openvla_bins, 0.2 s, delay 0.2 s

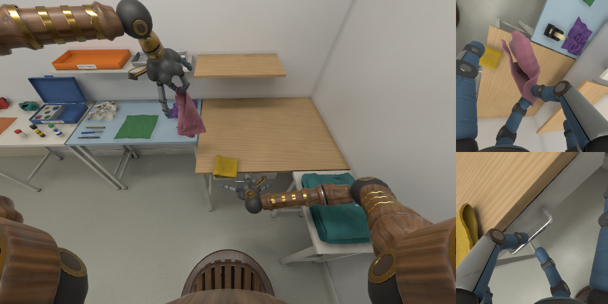R 108 192 1023, -2 -13 99, 2 99 13, 25, tips 0 -22 179, 146 0 158, 0 22 179, -145 0 159. L -203 -258 698, 12 28 95, -94 -28 20, 0, tips 0 11 176, 116 0 177, 1 -9 175, -115 0 177. Base. Head 0 52. Camera 1658, 0 -61 -79

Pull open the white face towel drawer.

128 127 132 128 128 128 31 128 128 128 128 128 128 128 128 128 128 128 128 128 128 128 128 128 128 1 128 128 128 128 128 128 128 128 128 128 128 128 128 128 128 128 128
